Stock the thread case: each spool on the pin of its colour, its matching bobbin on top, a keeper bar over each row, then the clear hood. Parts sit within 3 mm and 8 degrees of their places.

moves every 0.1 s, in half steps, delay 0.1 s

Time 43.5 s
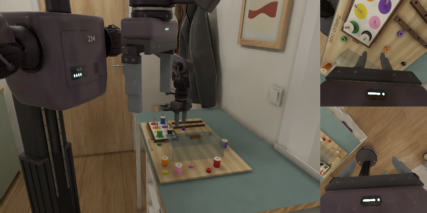C520 R496534339500600500461500408110e422463326 L530622505500600500574500567040e481520546

L582520483
L571512485e568500456
L556506489e551498462
L535498494e532502475
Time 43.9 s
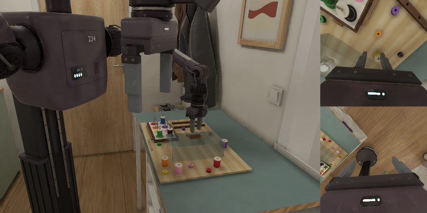C520 R496534339500600500461500408110e421463326 L547627501500600500574500567040e495520537

L515498496e519504485
Le511500492
hold
hold
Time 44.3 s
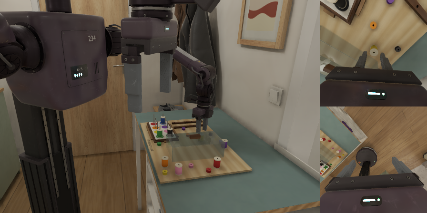C520 R496534340500600500461500408110e421463326 L551627501500600500574500567040e496520535

hold
L498510500
L498524500
L496540501
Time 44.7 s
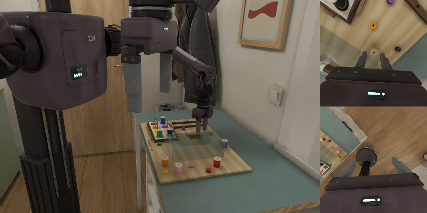C520 R496534339500600500461500408110e421463326 L551629501500600500574500567040e497521535

L496550499
L498538500
L498518500
L496504497
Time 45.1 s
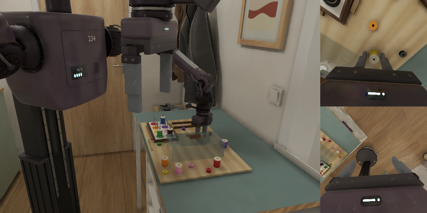C520 R496534339500600500461500408110e421463326 L551638501500600500574500567040e500524532

hold
hold
L498498500502500500460
hold
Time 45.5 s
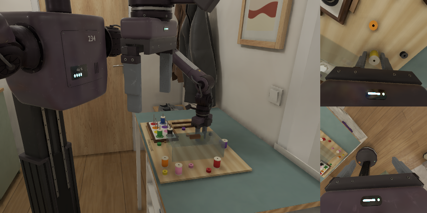C520 R496534339500600500461500408110e421463326 L551638501500600500574500567040e500524532

hold
hold
hold
hold
